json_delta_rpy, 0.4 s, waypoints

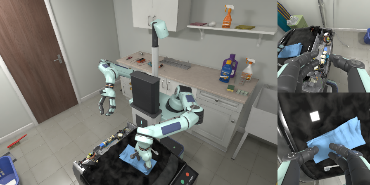R -566 -328 1021, 8 18 -98, 29 94 19, 30, tips 0 -27 177, 15 25 178, -15 26 178. L -527 67 1162, -56 -26 -79, -27 95 -12, 30, tips 0 27 177, 15 -25 178, -15 -25 178. Camera -961 -733 1869, 59 60 -54, 69 -73 -6

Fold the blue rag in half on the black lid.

{"right": {"position": {"x": 2.9, "y": -11.7, "z": -26.5}, "rotation": {"roll": 0.8, "pitch": 4.4, "yaw": -0.4}, "thumb": {"thumb_x": 0.0, "thumb_y": 0.0, "thumb_z": 0.1}, "index": {"index_x": 0.0, "index_y": -0.2, "index_z": 0.0}, "middle": {"middle_x": 0.0, "middle_y": 0.2, "middle_z": 0.4}}, "left": {"position": {"x": -33.6, "y": -95.0, "z": -34.4}, "rotation": {"roll": 2.0, "pitch": 1.3, "yaw": -0.9}, "thumb": {"thumb_x": 0.0, "thumb_y": -0.2, "thumb_z": 0.0}, "index": {"index_x": 0.0, "index_y": -0.4, "index_z": 0.3}, "middle": {"middle_x": 0.0, "middle_y": -0.6, "middle_z": 0.5}}}
